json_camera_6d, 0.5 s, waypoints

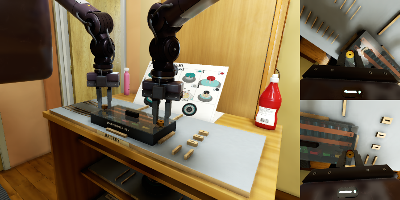R 34 62 565, -3 96 27, 93 12 -34, 23. L -170 19 704, -3 96 26, 100 3 2, 23. Base. Camera 280, 3 -96 -26
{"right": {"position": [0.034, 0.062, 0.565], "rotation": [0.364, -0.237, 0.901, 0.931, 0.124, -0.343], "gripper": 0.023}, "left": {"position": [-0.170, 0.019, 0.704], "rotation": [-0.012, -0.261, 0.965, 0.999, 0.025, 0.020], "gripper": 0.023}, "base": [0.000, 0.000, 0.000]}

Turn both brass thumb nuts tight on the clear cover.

{"right": {"position": [0.034, 0.063, 0.564], "rotation": [0.254, -0.247, 0.935, 0.967, 0.096, -0.237], "gripper": 0.038}, "left": {"position": [-0.170, 0.019, 0.705], "rotation": [-0.128, -0.262, 0.956, 0.991, -0.003, 0.132], "gripper": 0.038}, "base": [0.000, 0.001, 0.000]}
